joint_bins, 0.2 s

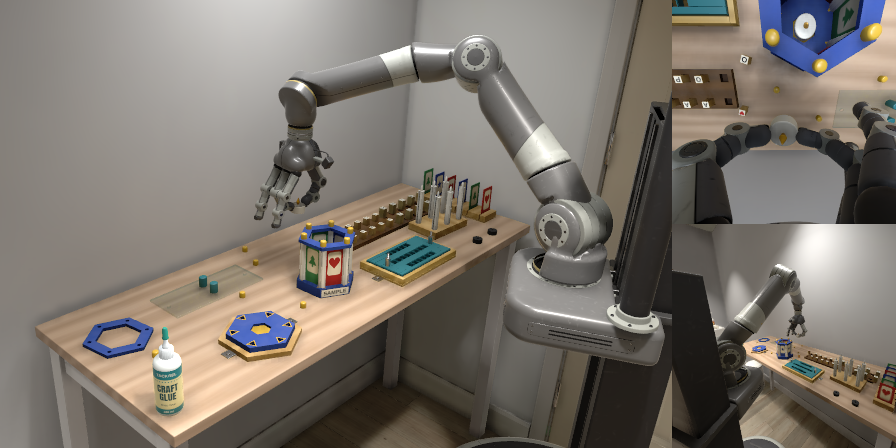R joints 37 42 43 79 -52 83 -79, 683 -113 146, 1 1 -100, 46 89 1, 28, tips 0 -27 158, 30 94 176, 0 24 159, -30 96 176. Torso joints 646. Base. Camera 173 1352 788, 25 -88 -40, -96 -29 4

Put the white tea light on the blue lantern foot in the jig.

117 122 130 137 131 125 144 22 128 128 128 128 128 128 128 128 128 128 128 128 128 128 128 128
